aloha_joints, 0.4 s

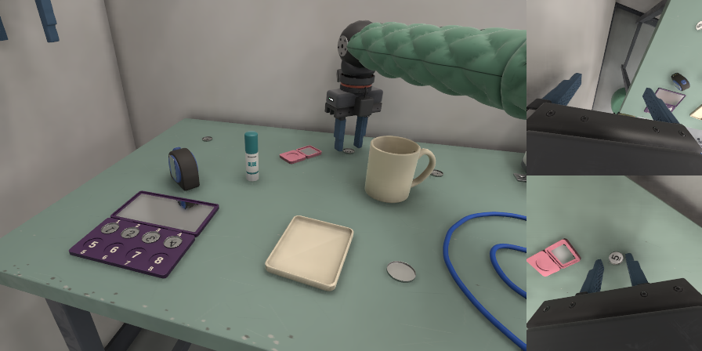R joints 63 27 -67 64 65 -88 -3, 968 -212 822, -1 1 -100, 58 -81 -1, 40. L joints 120 -24 133 100 65 59 122, 792 399 1059, 0 0 -100, 0 -100 0, 110. Torso joints 737. Camera 245 -208 1131, 84 23 -49, 25 -97 -1
[2.100, -0.419, 2.323, 1.749, 1.126, 1.024, 2.122, 1.00, 1.104, 0.467, -1.174, 1.121, 1.126, -1.532, -0.045, 0.36, 0.737]

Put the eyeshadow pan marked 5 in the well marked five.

[2.100, -0.419, 2.323, 1.748, 1.126, 1.024, 2.122, 1.00, 1.110, 0.464, -1.198, 1.103, 1.134, -1.508, -0.049, 0.36, 0.737]
